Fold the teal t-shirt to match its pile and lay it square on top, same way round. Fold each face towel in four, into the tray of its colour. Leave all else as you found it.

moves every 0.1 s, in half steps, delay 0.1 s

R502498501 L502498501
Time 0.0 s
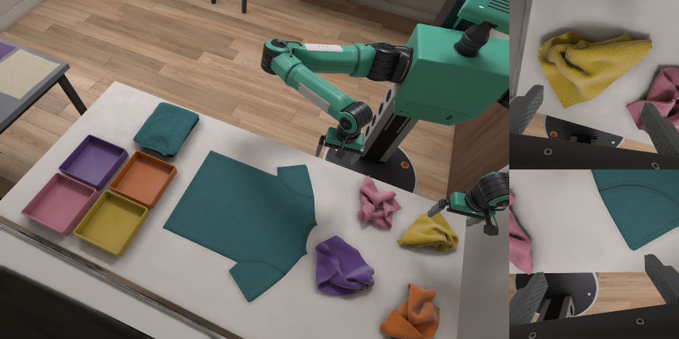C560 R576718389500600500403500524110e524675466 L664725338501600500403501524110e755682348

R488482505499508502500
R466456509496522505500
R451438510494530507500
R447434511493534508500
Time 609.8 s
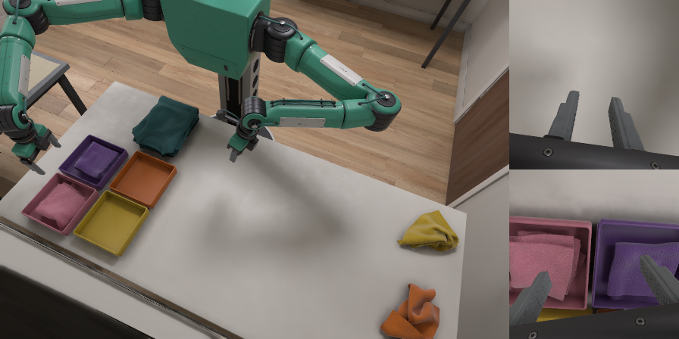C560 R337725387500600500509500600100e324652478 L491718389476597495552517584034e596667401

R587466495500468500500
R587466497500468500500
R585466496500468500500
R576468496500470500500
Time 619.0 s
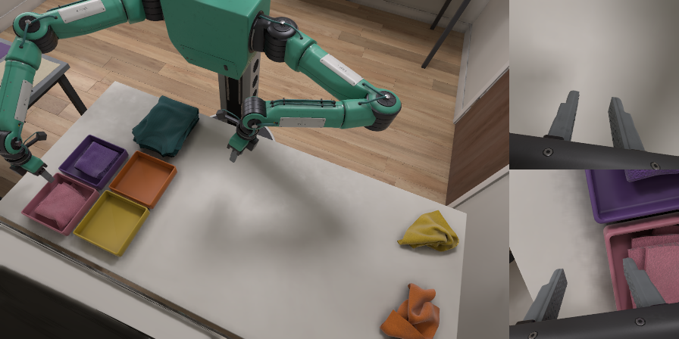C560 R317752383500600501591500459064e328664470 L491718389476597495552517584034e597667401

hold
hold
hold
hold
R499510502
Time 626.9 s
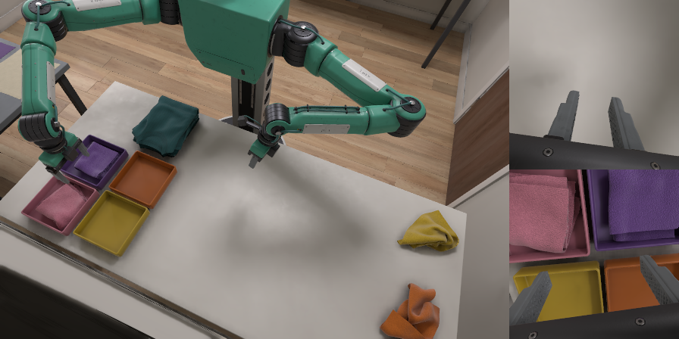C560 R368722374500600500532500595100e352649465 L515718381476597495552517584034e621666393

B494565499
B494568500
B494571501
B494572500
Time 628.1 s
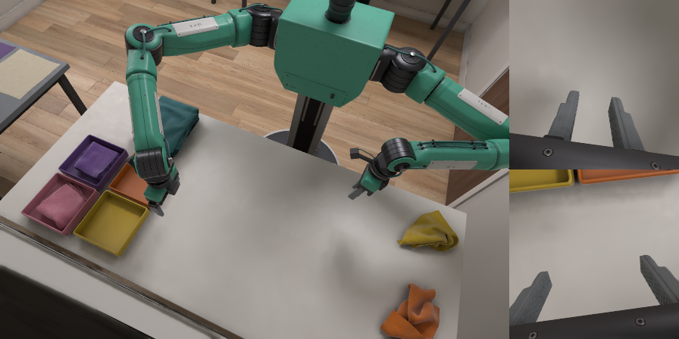C560 R445722348499600500532500595100e430649438 L592719355476597495552517584034e699666366

B497535499
B497527500
B498518500
B499510500
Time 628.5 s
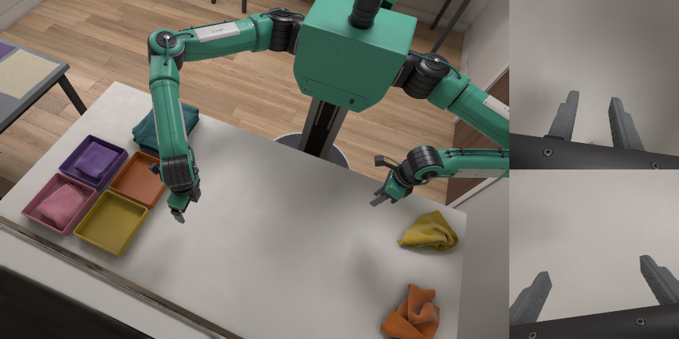C560 R458722344499600500532500595100e442649435 L605719351476597495552517584034e711666362

hold
hold
hold
hold
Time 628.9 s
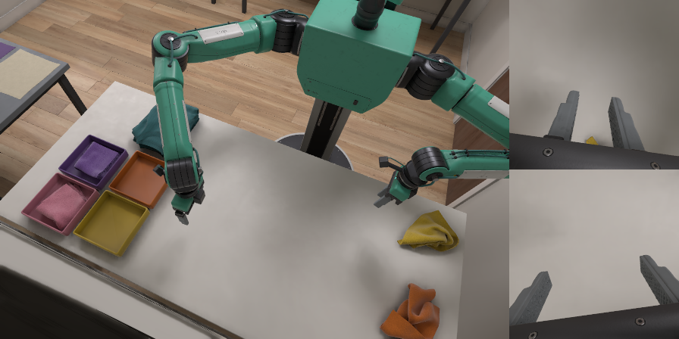C560 R459722344500600500532500595100e442649434 L606718350476597495552517584034e712666362

R503496503499500498494 L508500502
R509486511495500488500 L536504506499498498500
R515476521490502476494 L567506512500496494500
R517468526488502469500 L587508517500494492500
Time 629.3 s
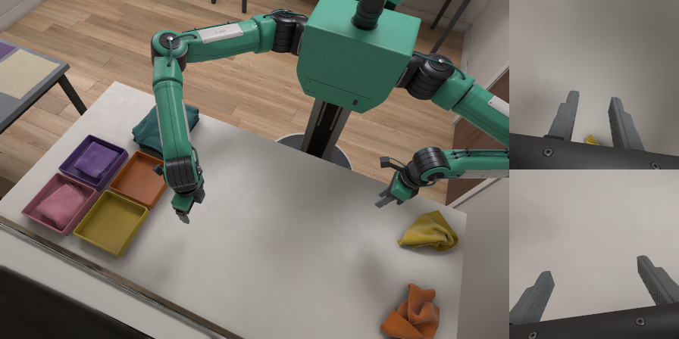C560 R460720345505600498532500595088e440650439 L611719351477597494551517584034e717666368

R519468527489502467494 L589508516500494492500
R520470525489502467500 L588510514500494492500
R518470522489502467494 L586512511500494492500
R518468524489502467500 L588512514500494492500
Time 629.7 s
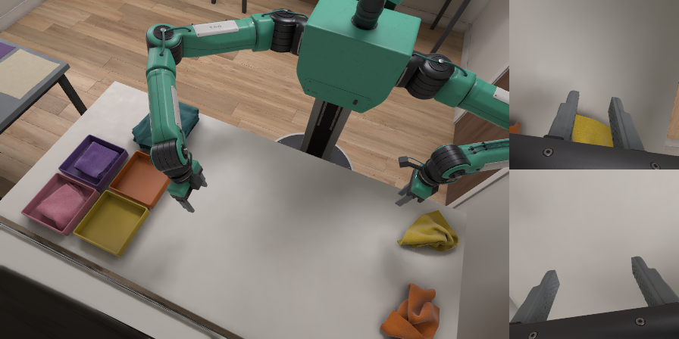C560 R464714350528595489534501594076e435653449 L629721354483598494549514586034e730664385

R517468526489502467494 L590510514498494491500
R517466526489502467500 L589508516498494491500
R520466523489502467495 L586510513500494492500
R527466521490500470500 L574522510500494494500e521492569
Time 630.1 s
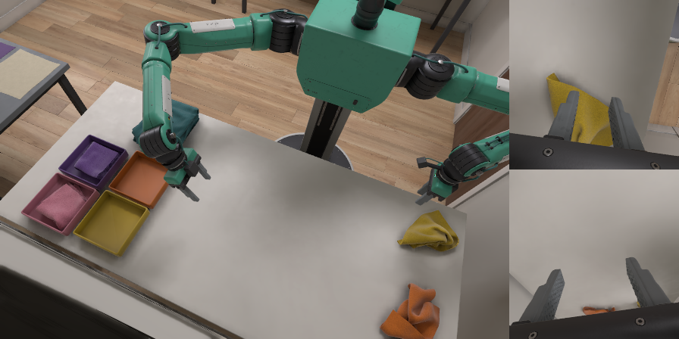C560 R468707355549585481536500593065e431657459 L648724356489599493545512588034e738661404

R535464517490500472495 L563534504499494496500e515496556
R537462515489502474500e493506529 L558538503499496496500
R539460516489502474494 L557538504499496498500
R537460517490500472500 L557538504499496498500
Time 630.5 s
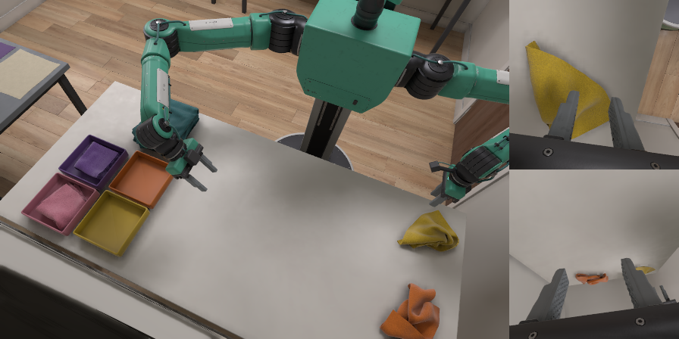C560 R476698358566570474537500593054e430659466 L663732357492599492542510590034e741659416

R537462517490500472495 L557538504499494498500
R537462515490500472500 L557540504499494496500
R537462515490500472495 L557538504497496495500
R537460517489502474500 L558538503497496497500
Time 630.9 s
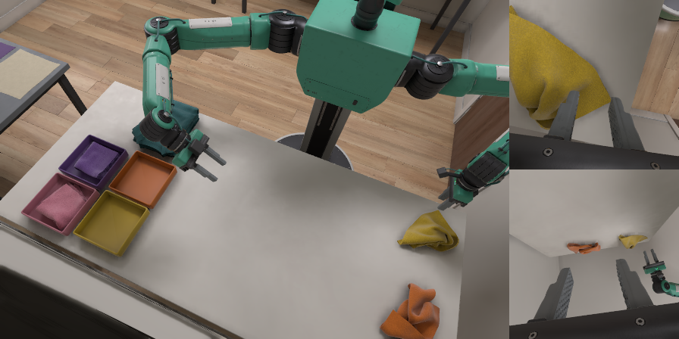C560 R483691361577556470537500593044e429663471 L674740358494599492539510591034e742656424

R535462517490502476500 L553536503499496498500
R521476513494500484500 L534520504
R507490504 L512506503
hold
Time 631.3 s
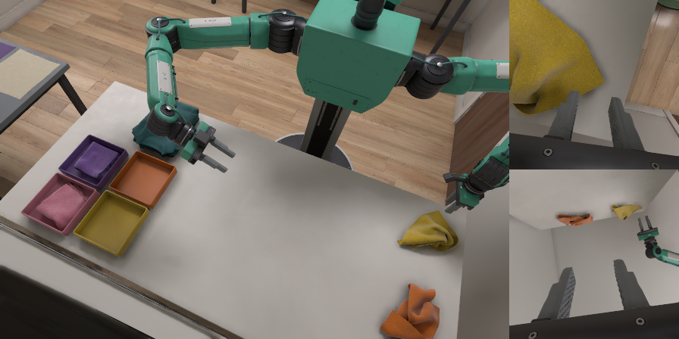C560 R489685363584543466537500593044e428665474 L683746358496599491538510592034e742654427

hold
hold
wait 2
R503500503
hold
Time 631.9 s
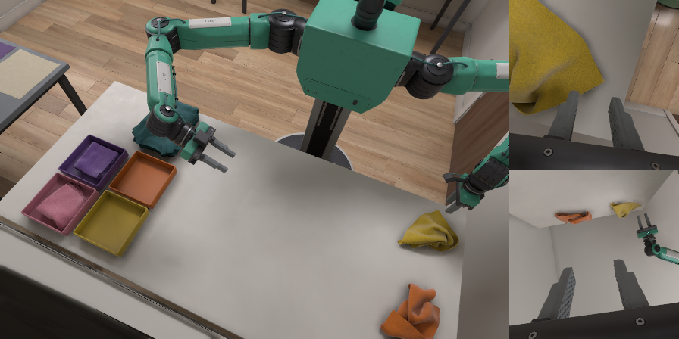C560 R489686363584543466537500593044e428665474 L683746358496599491538510592034e742654427

hold
hold
L498506501500502500500e502506494
L495516503500506500500e501512490
L493520504500508500500e500508485
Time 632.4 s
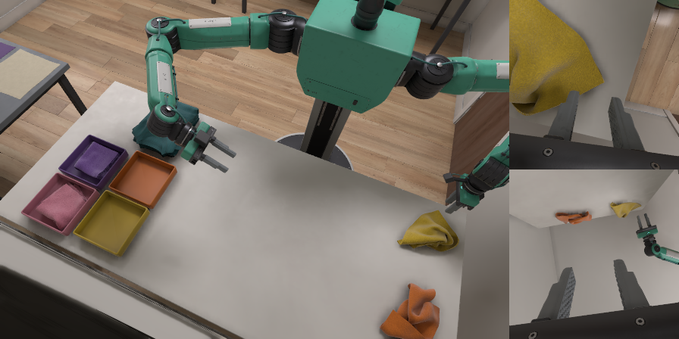C560 R489686363584543466537500593044e428665474 L682747358496599491539510592034e742655426

L493520504500508500500
L493520504498508499500
L494520505498508499500
L494518505
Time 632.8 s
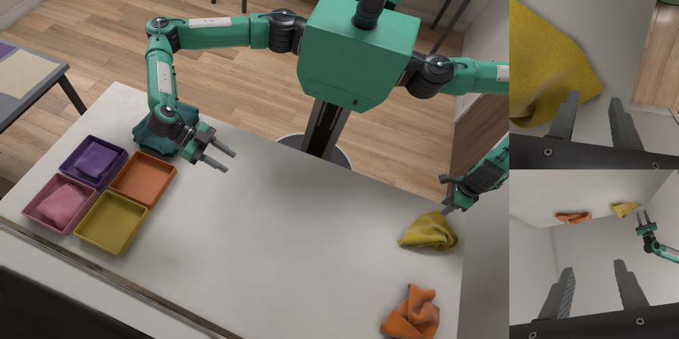C560 R489686363584543466537500593044e428665474 L681752358496599491544510589034e741656423

L499516502
L499516502
L501514502
L499508502
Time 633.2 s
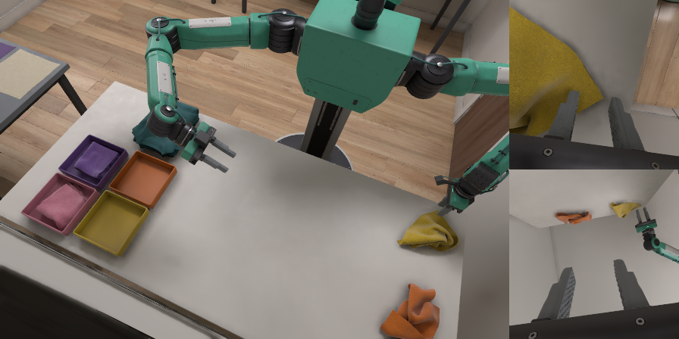C560 R489686363584543466537500593044e428665474 L680756359496599490545511588034e741656421

L499502502
hold
hold
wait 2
L502498501
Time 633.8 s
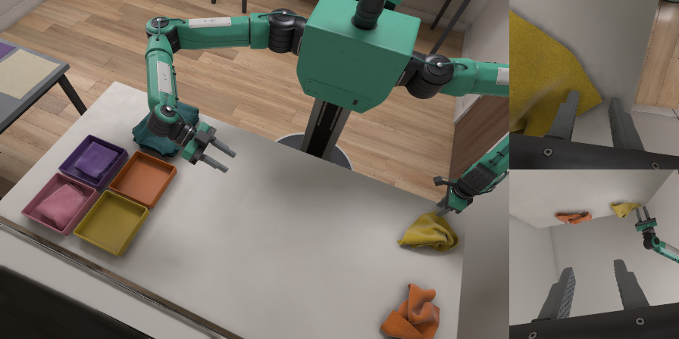C560 R489686363584543466537500593044e428665474 L680756359496599490545511588034e741656420

hold
hold
hold
L500504500
L499510502
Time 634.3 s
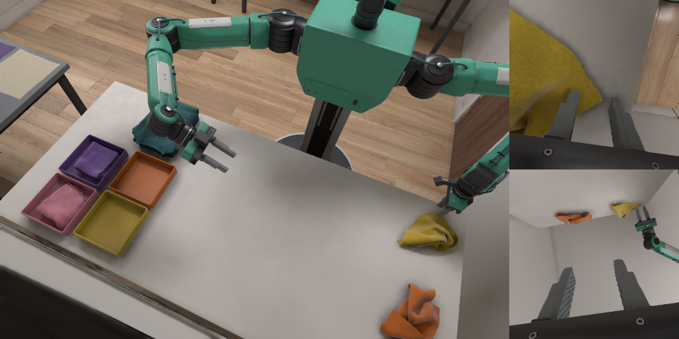C560 R489686363584543466537500593044e428665474 L681757358496599490545511588034e741656420

L499512502
L501512502
L501512502
L499512502
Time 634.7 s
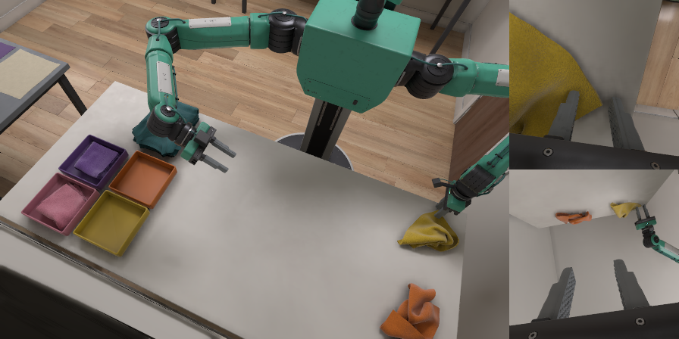C560 R489686363584543466537500593044e428665474 L681760359496599490545511588034e741656418

hold
hold
L499502498
L497502495500500500495
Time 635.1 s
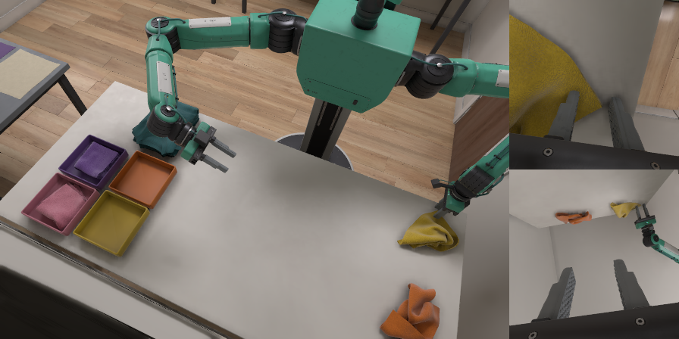C560 R489686363584543466537500593044e428665474 L680760358496599491545510588034e741657417

R499498502 L496500493
L494500492499500502500
L496500493499500502495
L498500493
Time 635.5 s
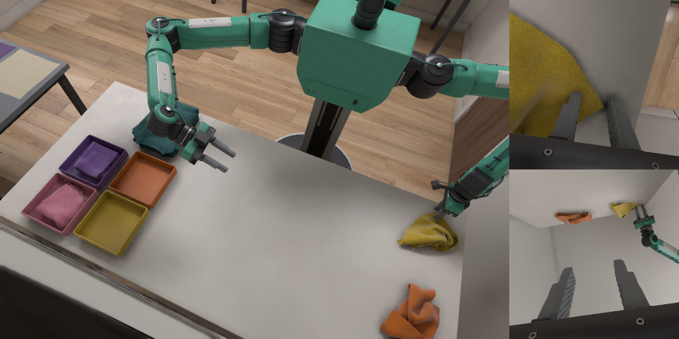C560 R489686363584543466537500593044e428665474 L680760357495599491545510588024e741657416

L496498493500500500495
L496498493
L497498495498500499495
hold
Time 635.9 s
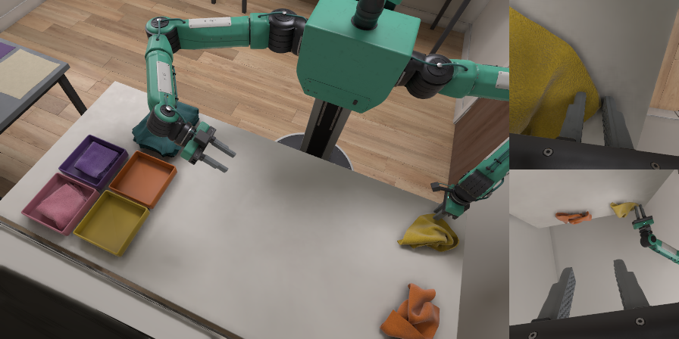C560 R489686363584543466537500593044e428665474 L679760355495599491545510588014e740658414

L499500502500500500497
L501500502500500500495
L501500502500500500497
L501500502500500500497
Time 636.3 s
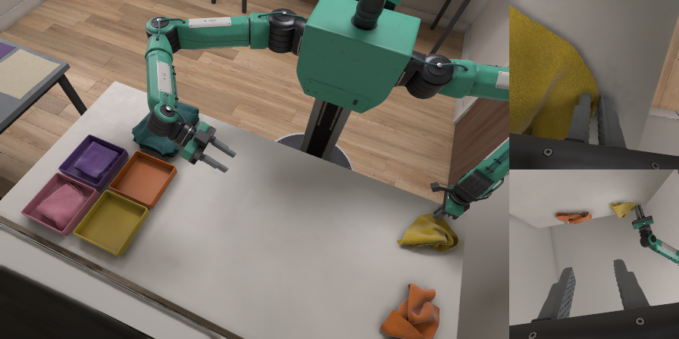C560 R489686363584543466537500593044e428665474 L679760355495599490545511588004e740658414

L499500502
L499500502500500500497
hold
hold
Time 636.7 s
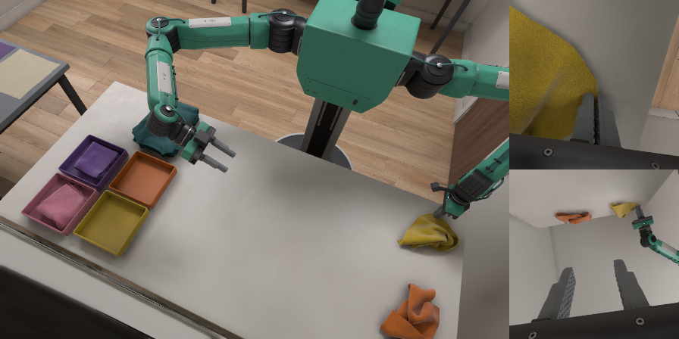C560 R489686363584543466537500593044e428665474 L679760355495599490545511589003e740658414

hold
hold
L501500502500500500504
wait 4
R501498502499500498500 L498484499502500501500
R504496501 L495468494502500499500
R504494501499500498500 L494458492502498499500
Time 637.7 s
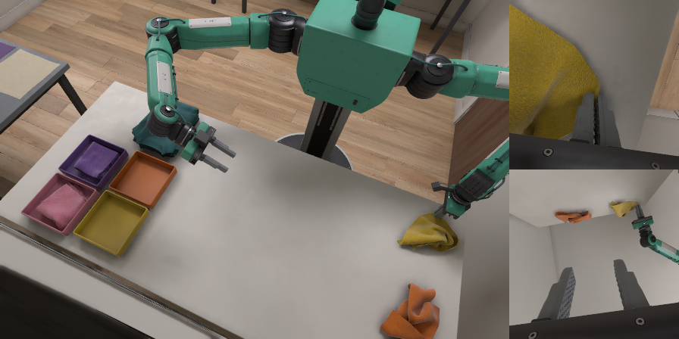C560 R489685363585541466537500593044e428665474 L678756354496600492545509589003e740657415

L494458492502498499500e501510504
R502496501499500498500 L493458494502498499500
R504496501 L493458494502498499500
R504496501499500498500 L495460494505498497500
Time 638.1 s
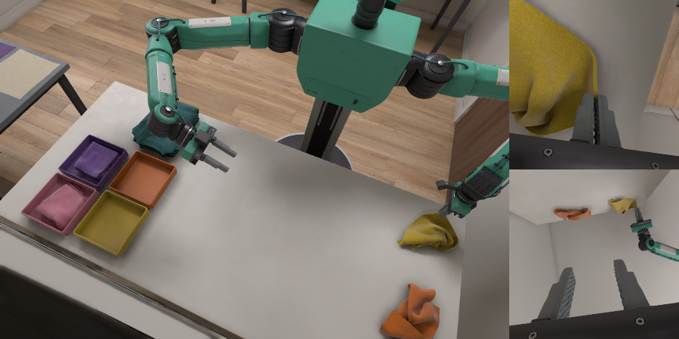C560 R490685363585540466537500593044e428665474 L677748353497600493544508590003e741658416

R502494501 L494458492
R504494501499500498500 L486452492502500499500
R506492502497500497500 L480442490502500499500
R506492500497500495500 L476440489
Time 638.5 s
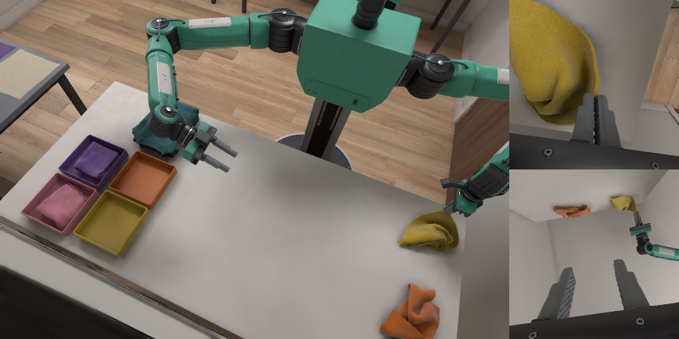C560 R491684363586538466537500593044e428666474 L674738350498600496544505590003e740659415

R506494500 L474440488502498499500
R506494500499500496500 L474440488502498499500
R506492502 L476440491
R506492502499500498500 L476440491502500499500
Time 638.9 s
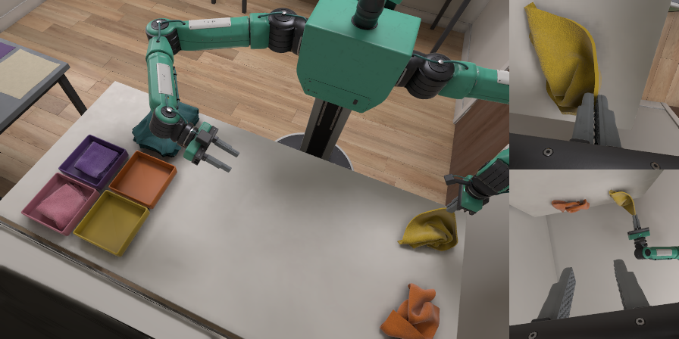C560 R492683362587535465537500593044e428666473 L669726348499600497543503590003e739660410

R506492502497500497500 L476440491
R506494500497500495500 L474440488502498499500
R506492500499500496500 L474440488
R506492500499500496500 L474440488502500499500
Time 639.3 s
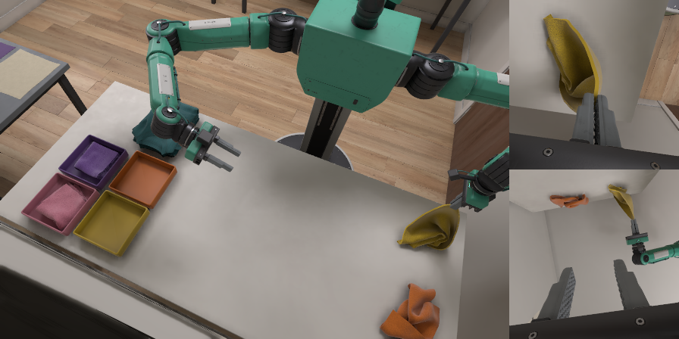C560 R493681362588532465537500593044e428667473 L663712345500600498542501591003e737661403

R506492502 L474442490502500499500
R506494502497500497500 L467448492
R508494500497500495500 L461454492
R509494498 L456458495502498501500
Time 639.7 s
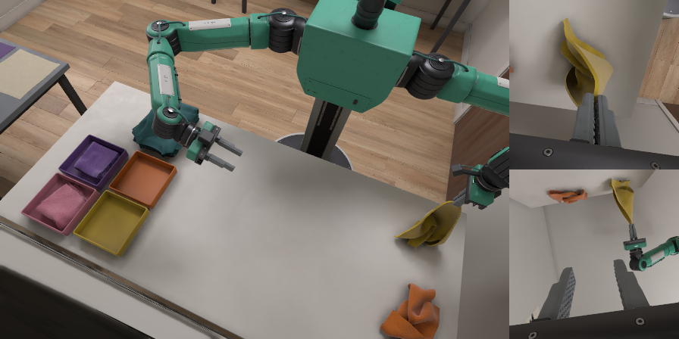C560 R495680362589529465537500593044e429668473 L656701343501600499542500591003e734662393

R509494498499500498500 L456458495
R508494500499500498500 L456456495
R508494500499500496500 L456458495
R507492498 L454456495
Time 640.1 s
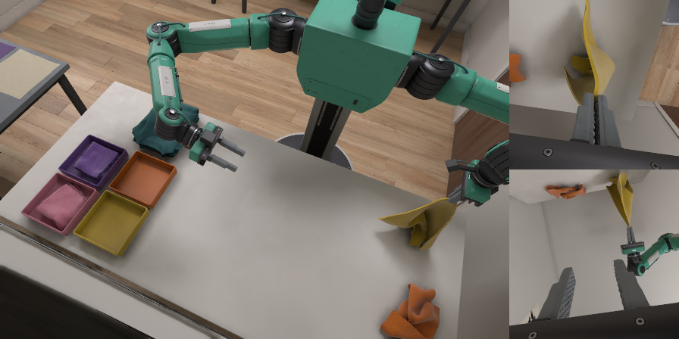C560 R496679361589527465537500593044e429668472 L647693341500600500541500591003e728662381

R507494498497500497500 L454458495e463488447
R509494498497500497500 L454458495
R510494501499500496500 L456458495
R508494500499500496500 L456458495
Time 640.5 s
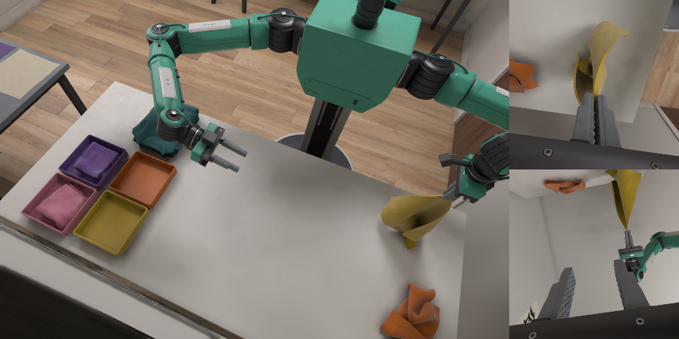C560 R498678360590525464537500593044e429669471 L637685340500600500541500591003e720659371

R508494500 L459460496
L473474498500498500500
hold
L501498502
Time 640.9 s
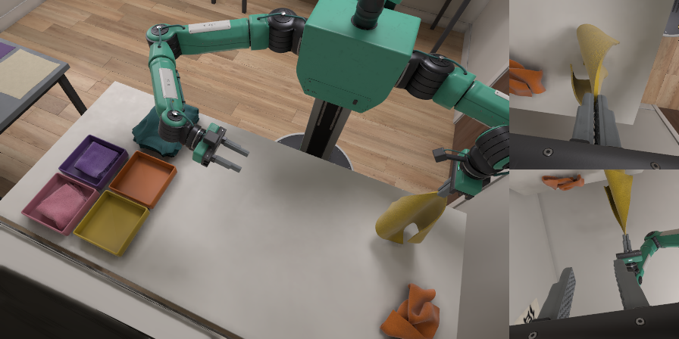C560 R499678360590524464537500593044e429669471 L631680339501600500541500591003e714658364

hold
hold
hold
R500500500
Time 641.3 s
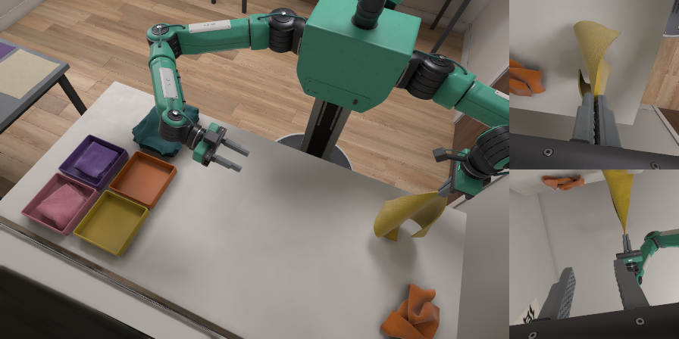C560 R499678360590524464537500593044e429669471 L632680339500600500541500591003e714658365

hold
hold
hold
hold
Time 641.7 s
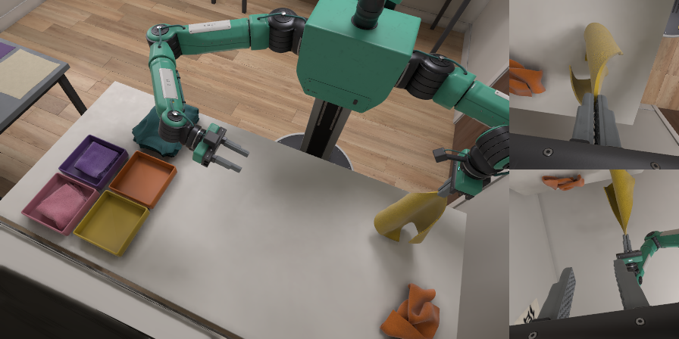C560 R499678360590524464537500593044e429669471 L632680339500600500541500591003e714658365

R504496501499500498497 L482480499
R506494500499500498497 L464464495
R507494498499500498500 L454456495e457468462
R507494498497500497500 L453460496e457458469
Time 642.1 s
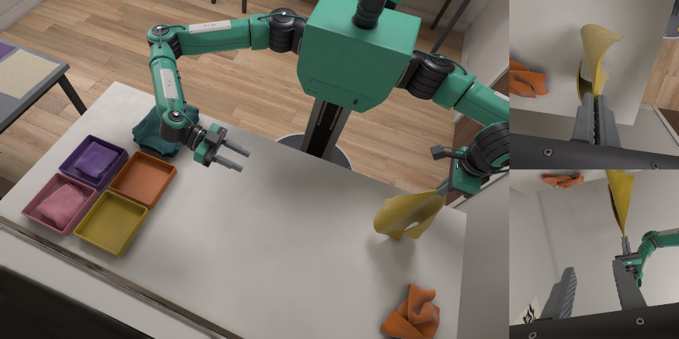C560 R500677359591522464537500593041e429669470 L626674337500600500541500591003e709654359

R513494500497500495500 L451470498e462456474
R515494500 L448482501e460464473
R513494498 L446490501e456470472
R511492497499500498500 L446492501
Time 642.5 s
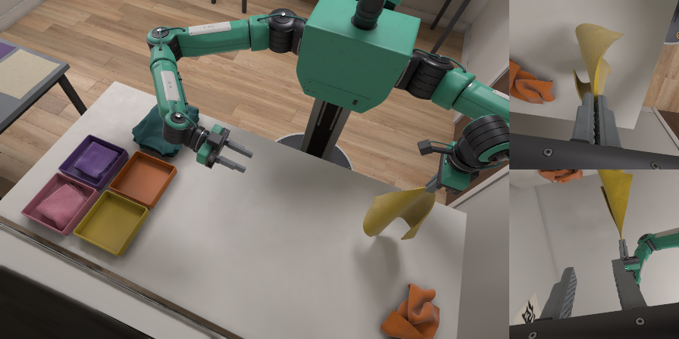C560 R502676358591520464537500593041e429670469 L614670337501600500541500591003e700646354

R513494498 L446490501e455476474
R513494498499500498500 L446490501e456468479
R513494498499500498500 L446490501e454470480
R513494498 L446490501
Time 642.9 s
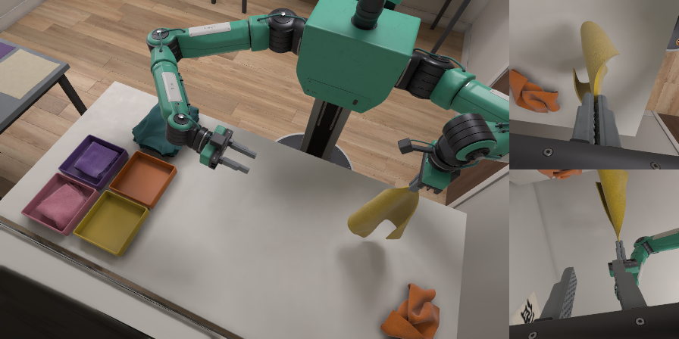C560 R505676357591518464537500593041e430671467 L603668337501600500541500591003e690640349

R513494498499500498500e502496488 L446490501
R514494496e501494490 L448490501
R513494498499502498500 L448490501
R513494498 L448490501
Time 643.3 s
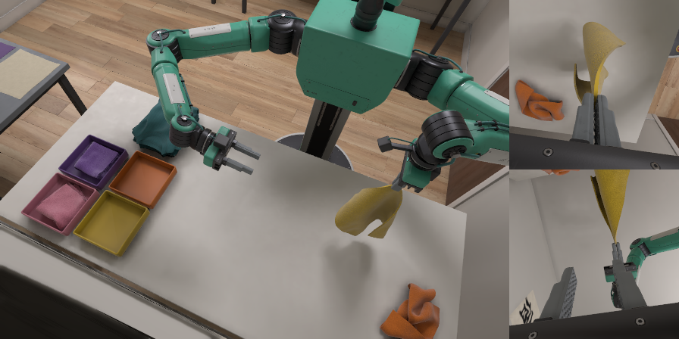C560 R507675356592516463537500593041e430670466 L591666336501600500541500591003e680637345

R513494498499500498500 L446492501e449484483
R515494498 L446492501e448482485
R515494498499500498500 L446490501
R515496498499500498500 L448492501
